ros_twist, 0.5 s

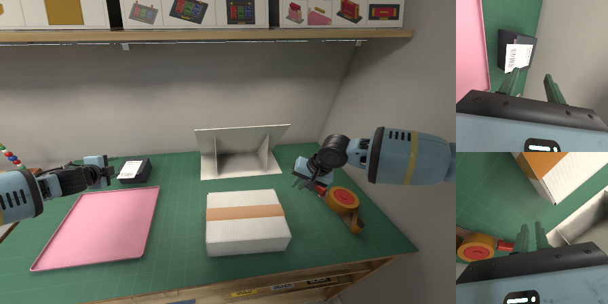R 522 -282 152, 25 14 -96, 39 89 23, 15. L 651 421 163, 85 1 -53, 53 2 85, 52. Base. Camera 133 -5 628, 78 -4 -62, -6 -100 0

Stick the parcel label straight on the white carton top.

right_twist: {linear: {x: -0.021, y: 0.053, z: 0.019}, angular: {x: -0.17, y: -0.14, z: 0.70}}
right_gripper: {position: 0.015}
left_twist: {linear: {x: 0.000, y: 0.000, z: 0.000}, angular: {x: 0.00, y: 0.00, z: 0.00}}
left_gripper: {position: 0.052}
cmd_vel: {linear: {x: 0.000, y: 0.000}, angular: {z: 0.000}}
